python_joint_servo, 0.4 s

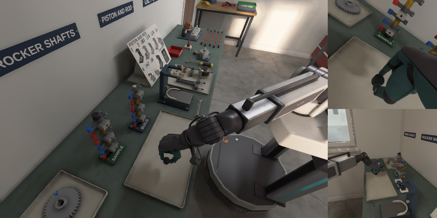R joints -48 91 121 -25 -61 57, 564 491 65, 0 15 -99, 100 0 0, 4, tips 15 29 121, 16 65 123, 7 32 75, -8 28 68, -16 30 59. Torso joints 555. Base. Camera 499 749 624, 22 -66 -72, -93 -36 4
arm.servo_j([-0.833, 1.581, 0.121, -0.429, -1.068, 0.998])
arm.gripper.move(0.004)
arm.move_thumb(0.015, 0.029, 0.121)
arm.move_index(0.016, 0.065, 0.123)
arm.move_middle(0.007, 0.032, 0.075)
arm.move_ring(-0.008, 0.028, 0.068)
arm.move_little(-0.016, 0.030, 0.059)
torso.move(0.555)
base.move(0.000, 0.000, 0.000)

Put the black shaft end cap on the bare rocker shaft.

arm.servo_j([-0.728, 1.724, 0.139, -0.346, -1.161, 0.829])
arm.gripper.move(0.000)
arm.move_thumb(0.016, 0.041, 0.118)
arm.move_index(0.017, 0.054, 0.121)
arm.move_middle(0.007, 0.031, 0.072)
arm.move_ring(-0.008, 0.028, 0.065)
arm.move_little(-0.016, 0.031, 0.058)
